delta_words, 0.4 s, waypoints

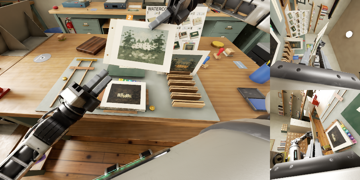R 62 128 377, -81 40 -42, 10 80 59, 3. L -97 226 233, 63 -26 73, -7 -96 -28, 30. Base. Head -20 52. Camera 433, 0 79 62, 100 0 0

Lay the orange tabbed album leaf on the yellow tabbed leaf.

R left 24 down 26 away 26 tipnear 14 cw 2 tipleft 2 close 3 L right 0 B500500500
